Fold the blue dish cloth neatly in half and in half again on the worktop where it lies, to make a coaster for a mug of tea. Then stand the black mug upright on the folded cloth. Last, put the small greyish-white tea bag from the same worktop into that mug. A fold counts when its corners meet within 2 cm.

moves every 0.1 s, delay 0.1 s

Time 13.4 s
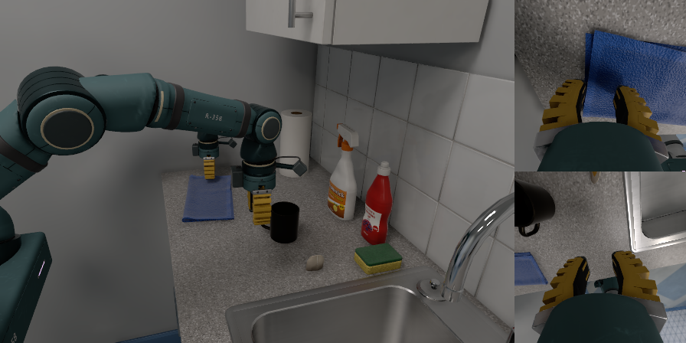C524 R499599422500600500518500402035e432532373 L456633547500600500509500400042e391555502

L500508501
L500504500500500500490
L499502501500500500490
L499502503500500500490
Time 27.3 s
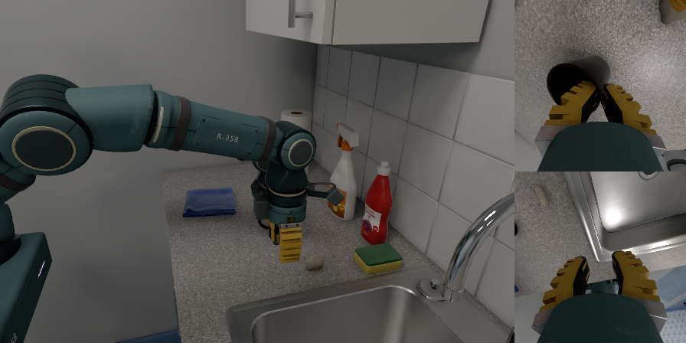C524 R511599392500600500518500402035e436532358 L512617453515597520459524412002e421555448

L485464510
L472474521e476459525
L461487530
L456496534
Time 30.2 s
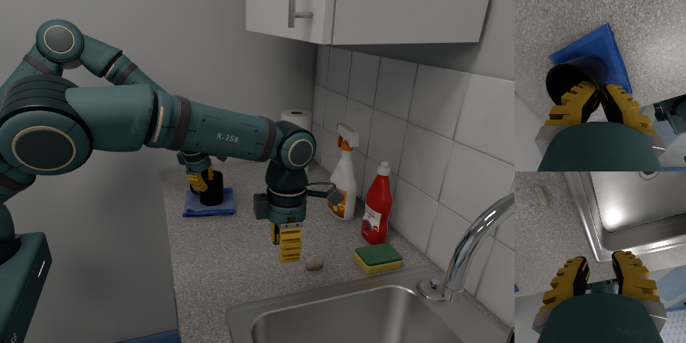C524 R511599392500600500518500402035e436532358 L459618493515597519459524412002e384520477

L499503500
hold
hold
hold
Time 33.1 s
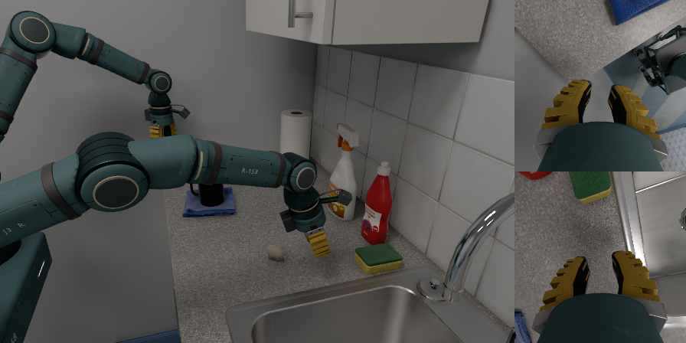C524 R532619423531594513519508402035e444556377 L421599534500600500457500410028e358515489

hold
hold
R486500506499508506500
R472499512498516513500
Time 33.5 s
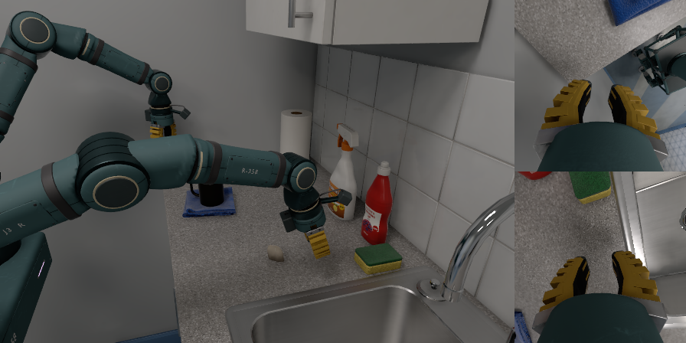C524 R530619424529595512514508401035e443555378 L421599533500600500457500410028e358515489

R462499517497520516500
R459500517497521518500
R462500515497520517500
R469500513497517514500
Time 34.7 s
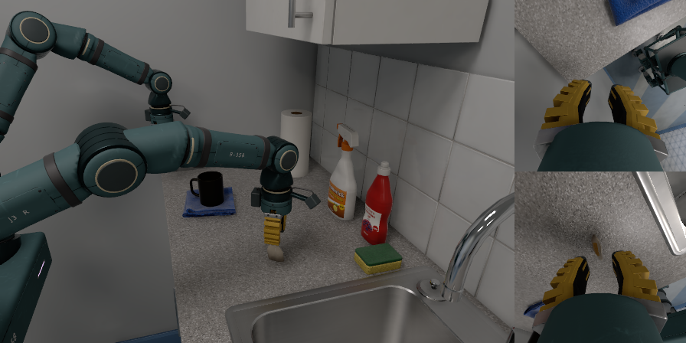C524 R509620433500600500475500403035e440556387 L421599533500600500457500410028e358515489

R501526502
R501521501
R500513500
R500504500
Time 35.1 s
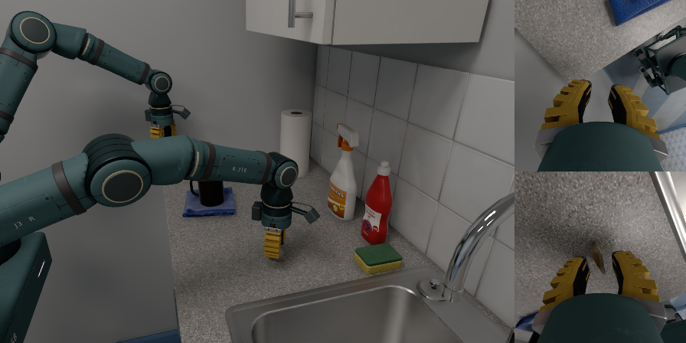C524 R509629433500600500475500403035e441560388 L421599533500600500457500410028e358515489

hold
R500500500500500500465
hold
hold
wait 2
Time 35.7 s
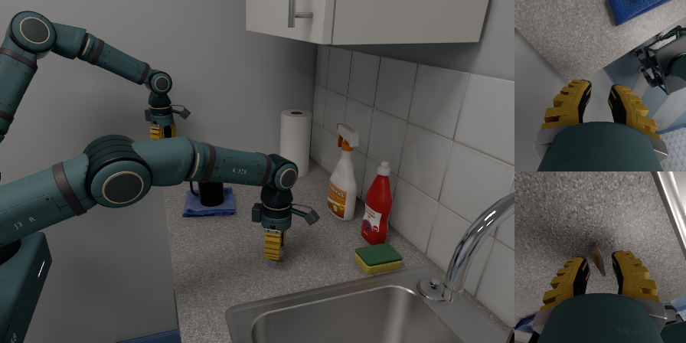C524 R509629433500600500475500403022e441560388 L421599533500600500457500410028e358515489

hold
hold
hold
R499487500
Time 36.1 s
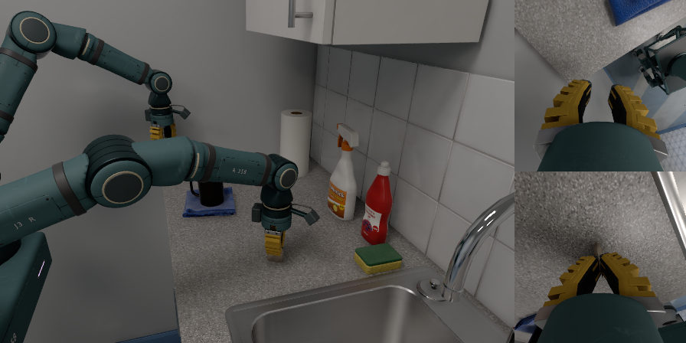C524 R509629433500600500475500403000e441560388 L421599533500600500457500410028e358515489

R499474502
R497465505
R494466508
R492468511
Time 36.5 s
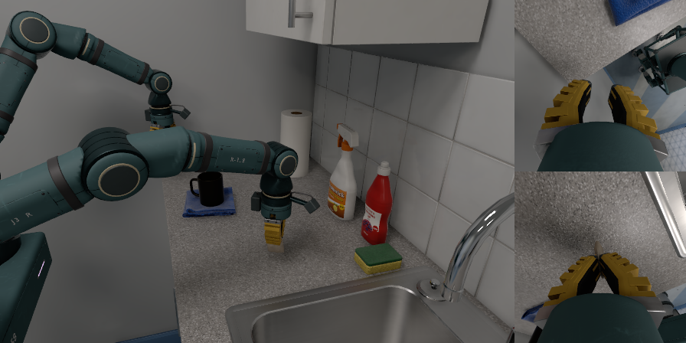C524 R508619435500600500475500403000e439555388 L421599533500600500457500410028e358515489

R492473512
R494484509
R498494503
L500500500
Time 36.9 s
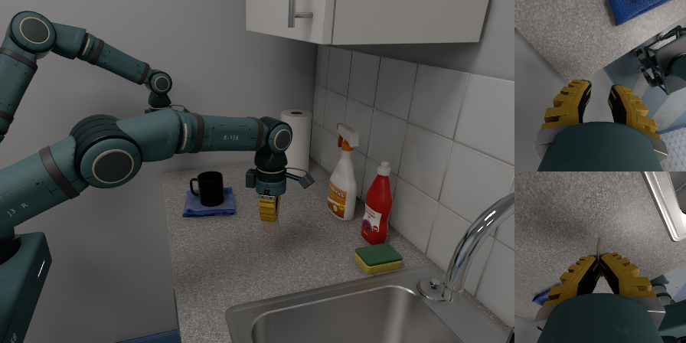C524 R505609439500600500475500403000e437552390 L421599533500600500457500410028e358515489

hold
hold
hold
hold
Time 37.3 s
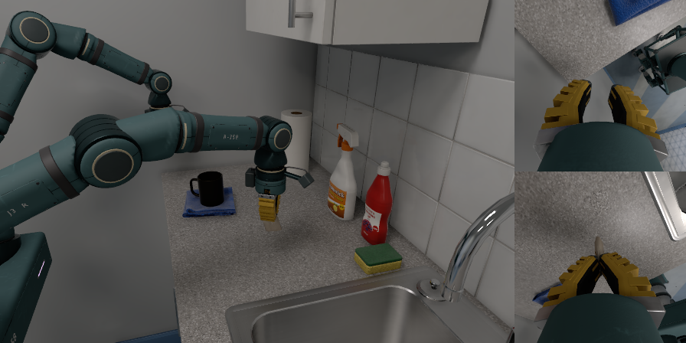C524 R506609438500600500475500403000e437552390 L421599533500600500457500410028e358515489

hold
hold
hold
R493491510501500499500
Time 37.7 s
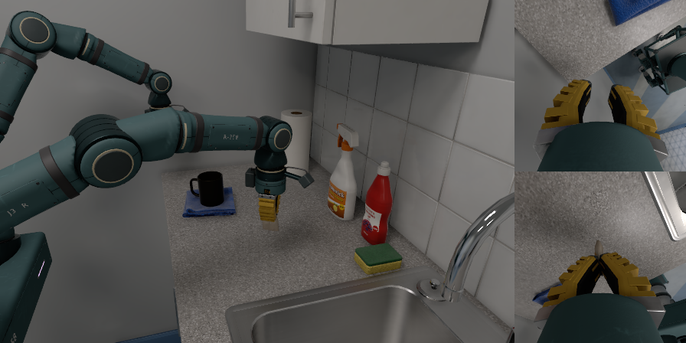C524 R506609438500600500475500403000e437552390 L421599533500600500457500410028e358515489

R485482522503500498500
R475473535505500497500
R470473540506500496500
R467474546506500496500
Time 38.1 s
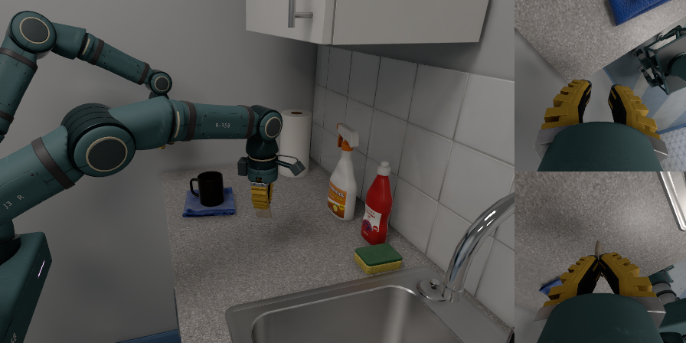C524 R498601449503600505475506403000e431544393 L421599533500600500457500410028e358515489

R466480548506500496500
R465488549505500497500
R464493550505500497500
R464497550505500497500
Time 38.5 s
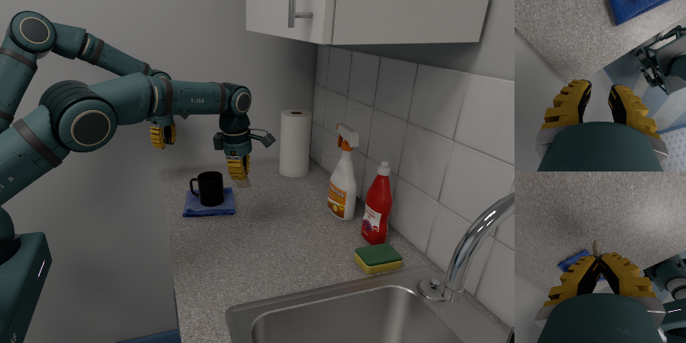C524 R483594469508599513475515404000e422540401 L421599533500600500457500410028e358515489

R464499551505500497500
R464500550505500497500
R466502548505500497500
R474508536504500497500
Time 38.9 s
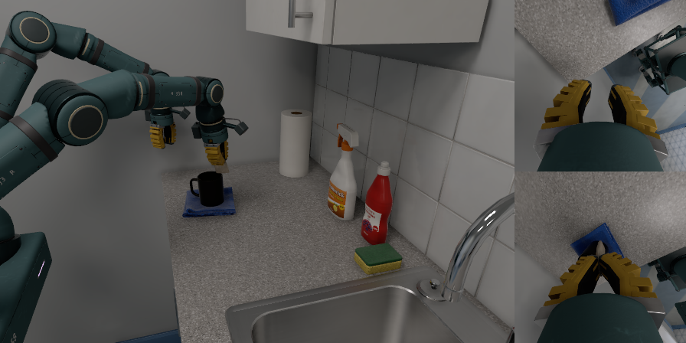C524 R468593490513597520476523406000e413543412 L421599533500600500457500410028e358515489

R483516523503500498500
R491522512
R497524506
R499525503
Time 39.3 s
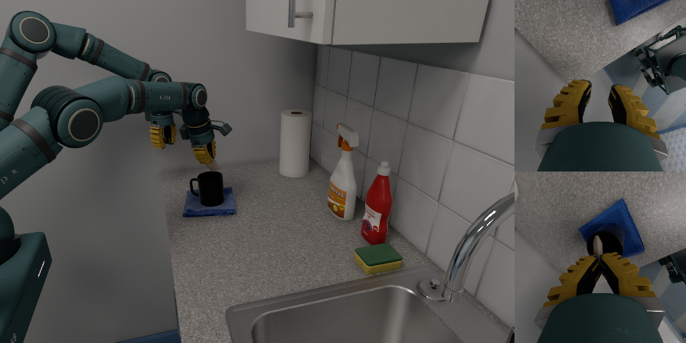C524 R461601499515596523476526406000e411546416 L421599533500600500457500410028e358515489

R499524501500500500516
R499515500
hold
hold
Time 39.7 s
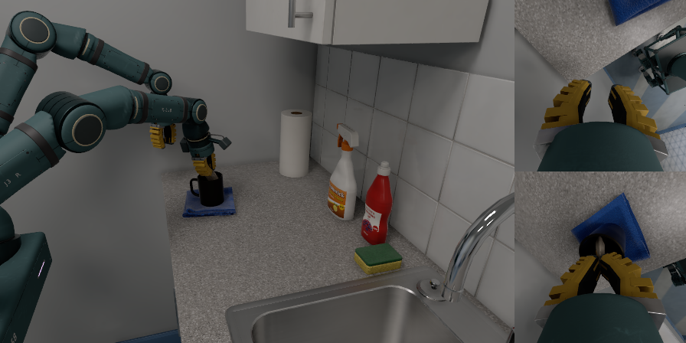C524 R461609500515596523476526406012e411548416 L421599533500600500457500410028e358515489

hold
hold
hold
hold
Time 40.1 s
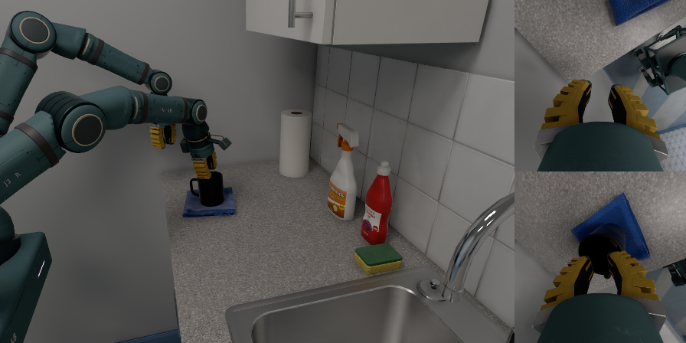C524 R461608500515596523476526406023e411548416 L421599533500600500457500410028e358515489

R500487500
R500474499
R496466494499500501500
R491466487497500502500
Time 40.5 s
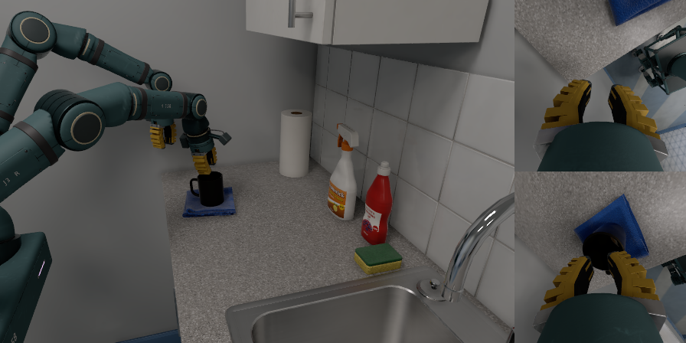C524 R461601499515596523476526406023e410545415 L421599533500600500457500410028e358515489

R483470475494499504500
R476477464490499507500e495466477
R472482458488500508500e495466475
R473486458488500508500
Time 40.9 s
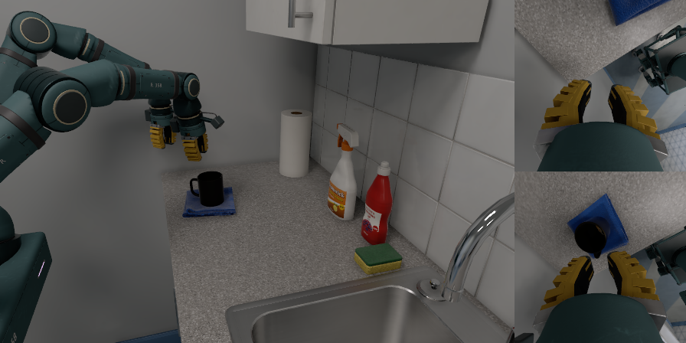C524 R453590488508599513476515404023e408531406 L421599533500600500457500410028e358515489

R477489465490499506500
R483493475493499505500
R491496486495500503500
hold
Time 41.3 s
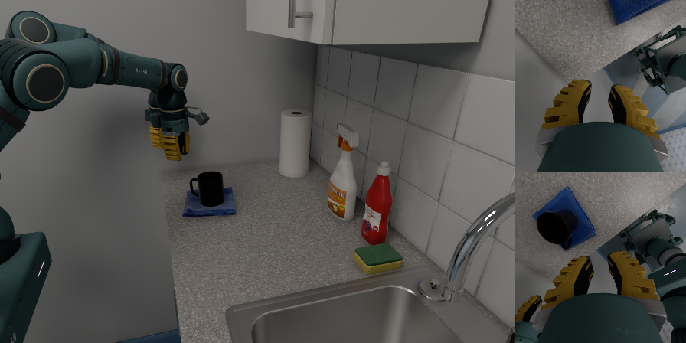C524 R444585474500600501476501403023e406523400 L421599533500600500457500410028e358515489

hold
hold
hold
hold
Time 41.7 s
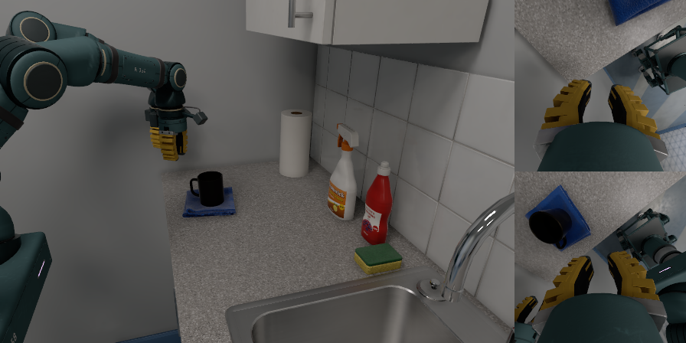C524 R444585474500600500476500403023e406523400 L421599533500600500457500410028e358515489

hold
hold
hold
hold
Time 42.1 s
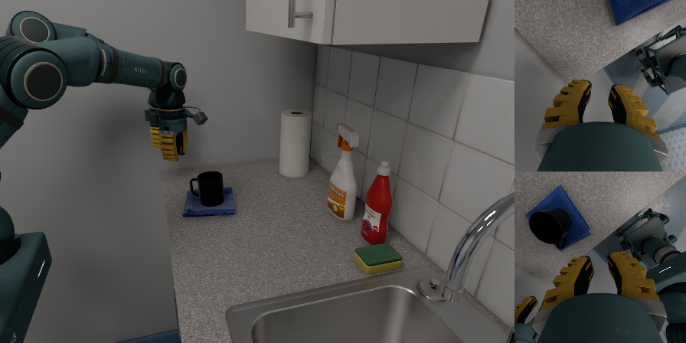C524 R444585474500600500476500403023e406523400 L421599533500600500457500410028e358515489

hold
hold
hold
hold
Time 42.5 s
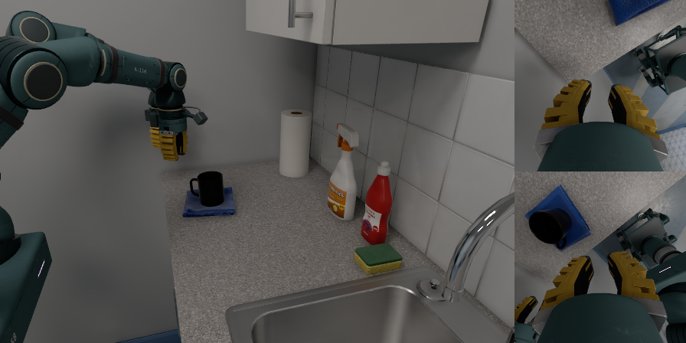C524 R444585474500600500476500403023e406523400 L421599533500600500457500410028e358515489

done
